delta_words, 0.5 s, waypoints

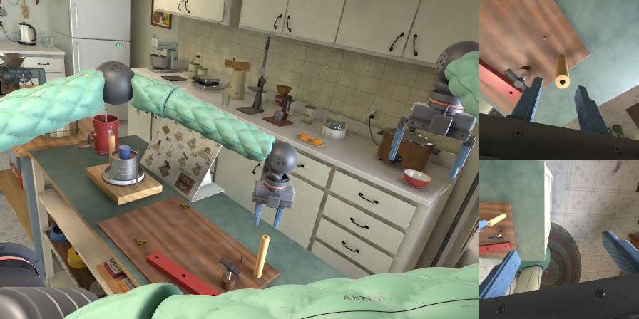R 436 234 639, 0 100 0, 88 0 -48, 110. L 161 540 787, -1 100 0, 100 1 -8, 44. Base. Camera 749, 6 41 91, 99 -15 0

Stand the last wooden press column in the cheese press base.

R left 1 away 1 tipaway 0 L right 8 down 18 near 7 tipaway 0 B500500500
